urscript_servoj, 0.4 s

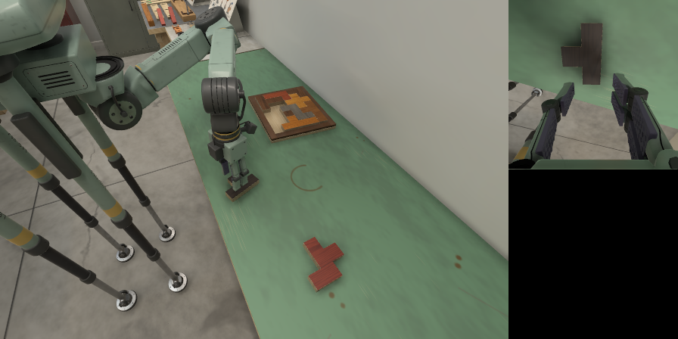R joints -20 107 78 129 69 88 -129, 464 -265 96, 0 0 -100, 33 -95 0, 52. Torso joints 560. Base. Camera 363 -682 598, 24 62 -75, 92 -39 -2
servoj([-0.3489, 1.8743, 1.3687, 2.2490, 1.2078, 1.5301, -2.2568])
rq_move(145)
set_torso([0.560])
set_base([0.000, 0.000, 0.0000])

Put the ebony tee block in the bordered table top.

servoj([-0.3522, 1.8599, 1.4031, 2.2677, 1.2409, 1.5081, -2.2627])
